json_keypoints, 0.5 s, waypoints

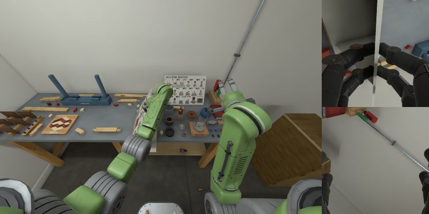R 486 -306 517, 82 -41 -39, 55 39 74, 126, tips 18 -74 147, 18 74 147, -18 74 147, -18 -74 147. L 662 89 258, 30 43 -85, -2 89 45, 0, tips 18 9 146, 18 -5 145, -18 -6 145, -18 7 146. Base. Head 0 45. Camera 115 -1 832, 71 0 -71, 0 -100 0
{"right": {"points": [387.4, -256.6, 564.2, 446.0, -334.3, 462.9, 526.2, -277.0, 570.8], "thumb": [18.4, -73.9, 146.6], "index": [18.4, 73.8, 146.7], "middle": [-18.4, 73.8, 146.7], "ring": [-18.4, -73.8, 146.7]}, "left": {"points": [625.1, 37.2, 360.2, 661.4, 98.4, 263.0, 661.8, 80.5, 254.0], "thumb": [18.4, 8.6, 145.6], "index": [18.4, -4.8, 145.4], "middle": [-18.4, -5.9, 145.2], "ring": [-18.4, 7.2, 145.8]}, "base": [0.0, 0.0, 0.000], "head": [-0.001, 0.785]}

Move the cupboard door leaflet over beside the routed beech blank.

{"right": {"points": [387.5, -256.3, 564.1, 446.2, -334.1, 462.9, 526.3, -276.7, 570.7], "thumb": [18.4, -73.8, 146.7], "index": [18.4, 73.6, 146.7], "middle": [-18.4, 73.6, 146.7], "ring": [-18.4, -73.6, 146.7]}, "left": {"points": [625.4, 37.5, 359.4, 661.3, 109.2, 267.5, 662.0, 70.2, 247.8], "thumb": [18.4, 23.6, 146.1], "index": [18.4, -22.2, 145.9], "middle": [-18.4, -22.6, 145.9], "ring": [-18.4, 23.2, 146.0]}, "base": [-0.1, -0.1, 0.000]}
